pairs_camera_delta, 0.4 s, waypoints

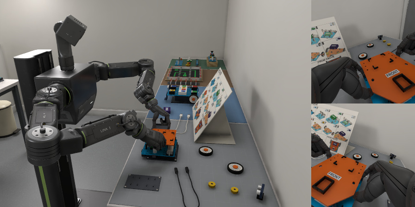R 5 174 1067, 11 66 75, 99 2 -16, 29, tips 12 11 105, 12 68 105, 5 37 62, -8 34 56, -18 33 50. L 28 120 1193, -3 100 -8, -99 -2 16, 28, tips 13 -11 104, 13 -67 105, 5 -36 62, -8 -34 56, -18 -32 50. Base. Camera 645, -1 -92 -38

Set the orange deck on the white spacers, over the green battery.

R: position x=+1 y=+3 z=+4 rotation rx=-0.9 ry=+0.5 rz=-1.0 grip=-1 thumb thumb_x=+1 thumb_y=+0 thumb_z=+0 index index_x=+1 index_y=+0 index_z=+0 middle middle_x=+0 middle_y=+0 middle_z=+0 ring ring_x=+0 ring_y=+0 ring_z=+0 little little_x=+0 little_y=+0 little_z=-2 | L: position x=+0 y=+7 z=+2 rotation rx=-0.6 ry=+0.3 rz=-0.7 grip=+1 thumb thumb_x=+2 thumb_y=+0 thumb_z=+1 index index_x=+1 index_y=+0 index_z=+0 middle middle_x=+0 middle_y=+0 middle_z=+1 ring ring_x=+0 ring_y=+0 ring_z=-1 little little_x=+1 little_y=+0 little_z=+0 | base forward=+0 left=+0 turn_left=+0.0
